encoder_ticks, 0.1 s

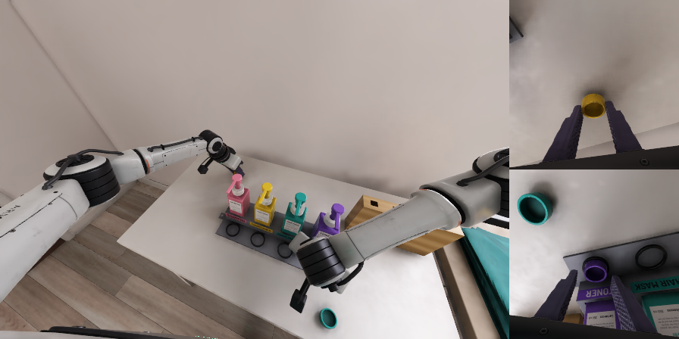R joints 86 23 -123 129 -127 89 -25, 338 -162 45, 32 -27 -91, 65 76 0, 56. L joints 72 22 -89 56 76 -51 7, 675 135 38, 38 -21 -90, 50 87 1, 39. Torso joints 396. Base. Camera 152 8 587, 71 7 -71, 10 -100 0
3028,2313,646,3513,598,3057,1766,56,2864,2303,1037,2690,2908,1473,2125,39,396,0,0,2048

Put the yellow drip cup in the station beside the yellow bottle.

3079,2322,698,3568,672,3096,1767,56,2866,2418,1031,2878,2840,1490,2238,35,396,0,0,2048
